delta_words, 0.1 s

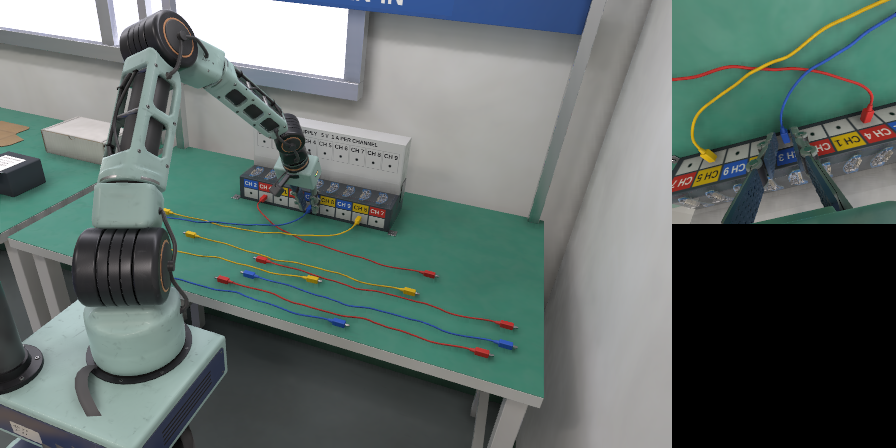R -37 629 1173, 17 87 47, -94 0 34, 26. Base. Camera 674, 3 50 86, 100 -6 0

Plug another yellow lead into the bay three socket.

R left 1 up 3 near 2 tipaway 0 B500500500
